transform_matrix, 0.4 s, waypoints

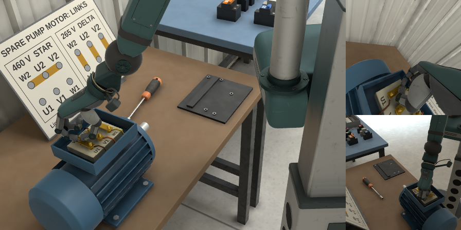R 2 603 203, -11 6 -99, 9 100 5, 0, tips 18 35 106, 20 56 109, 7 45 72. Base. Camera -720 336 868, 77 5 -64, 1 -100 -6
matrix: -0.990 0.086 -0.115 0.002 0.080 0.995 0.055 0.603 0.119 0.045 -0.992 0.203; gripper: 0.000; thumb: 0.018 0.035 0.106; index: 0.020 0.056 0.109; middle: 0.007 0.045 0.072
base: 0.000 0.000 0.000

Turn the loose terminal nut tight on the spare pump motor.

matrix: -0.990 0.088 -0.115 0.002 0.082 0.995 0.054 0.602 0.119 0.045 -0.992 0.203; gripper: 0.005; thumb: 0.019 0.032 0.105; index: 0.018 0.061 0.108
